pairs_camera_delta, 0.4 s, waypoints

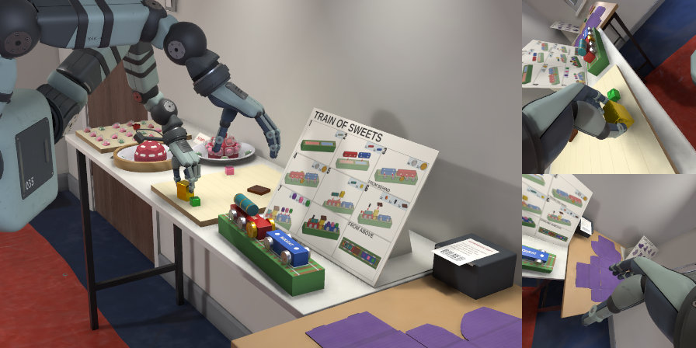R -27 -44 1216, -1 95 33, 99 5 -12, 81, tips 13 -10 103, 18 89 104, 3 90 105, -11 90 102. L -196 31 1844, -1 94 33, -69 -24 68, 23, tips 12 -14 105, 13 -64 106, 5 -36 62, -8 -34 56. Base. Camera 685, 1 -95 -33

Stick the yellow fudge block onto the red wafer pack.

R: position x=+0 y=+0 z=+0 rotation rx=+0.0 ry=+0.0 rz=+0.1 | L: position x=+13 y=-23 z=-30 rotation rx=+0.0 ry=-0.2 rz=-0.1 grip=-16 thumb thumb_x=+1 thumb_y=-14 thumb_z=-2 index index_x=+1 index_y=+14 index_z=-2 middle middle_x=+0 middle_y=+0 middle_z=-4 ring ring_x=+0 ring_y=+0 ring_z=-3 | base forward=+0 left=+0 turn_left=+0.0
